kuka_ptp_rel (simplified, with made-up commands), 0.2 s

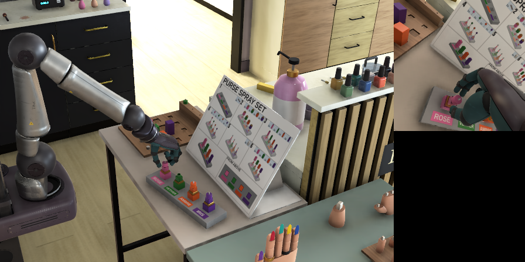R joints 13 5 -5 126 40 19 -54, 454 -66 85, -1 0 -100, 100 5 -1, 27, tips 15 26 124, 23 68 125, 6 68 125, -10 41 66, -21 39 60. Torso joints 557. Base. Camera -84 -1344 1033, 39 76 -51, 89 -45 1

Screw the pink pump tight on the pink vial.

PTP_REL {A1 8.17, A2 1.91, A3 5.41, A4 -2.27, A5 5.00, A6 7.45, A7 -15.77}
